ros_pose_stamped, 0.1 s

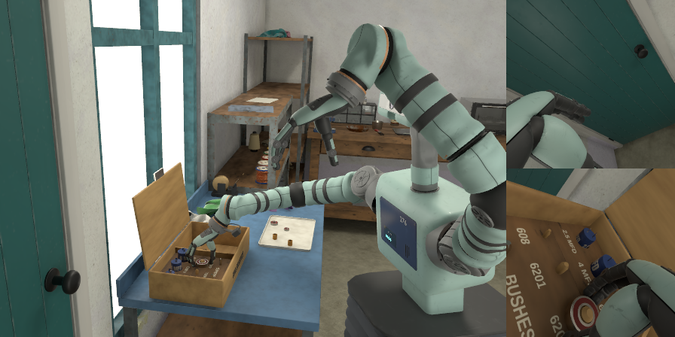R 588 -326 62, 0 0 -100, 100 9 0, 43, tips 13 11 105, 18 67 105, 3 66 105. L 465 290 568, 0 0 -100, -100 0 0, 81, tips 13 10 103, 18 -89 104, 3 -90 105. Base. Camera 683 955 758, -19 -94 -28, -98 19 3
right_pose: {position: {x: 0.5875, y: -0.3262, z: 0.0621}, orientation: {x: 0.676, y: 0.737, z: 0.000, w: 0.000}}
right_gripper: {position: 0.0432}
right_thumb: {thumb_x: 0.0127, thumb_y: 0.0109, thumb_z: 0.1045}
right_index: {index_x: 0.0180, index_y: 0.0670, index_z: 0.1053}
right_middle: {middle_x: 0.0033, middle_y: 0.0664, middle_z: 0.1051}
left_pose: {position: {x: 0.4652, y: 0.2898, z: 0.5682}, orientation: {x: 0.707, y: -0.707, z: 0.001, w: 0.001}}
left_gripper: {position: 0.0806}
left_thumb: {thumb_x: 0.0127, thumb_y: 0.0103, thumb_z: 0.1033}
left_index: {index_x: 0.0178, index_y: -0.0890, index_z: 0.1043}
left_middle: {middle_x: 0.0035, middle_y: -0.0895, middle_z: 0.1052}
base: {forward: 0.0000, left: 0.0000, turn_left: 0.000}

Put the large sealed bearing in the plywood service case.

right_pose: {position: {x: 0.5877, y: -0.3261, z: 0.0713}, orientation: {x: 0.676, y: 0.737, z: -0.001, w: 0.000}}
right_gripper: {position: 0.0433}
right_thumb: {thumb_x: 0.0128, thumb_y: 0.0104, thumb_z: 0.1045}
right_index: {index_x: 0.0183, index_y: 0.0662, index_z: 0.1053}
right_middle: {middle_x: 0.0034, middle_y: 0.0660, middle_z: 0.1051}
left_pose: {position: {x: 0.4653, y: 0.2897, z: 0.5683}, orientation: {x: 0.707, y: -0.707, z: 0.001, w: 0.001}}
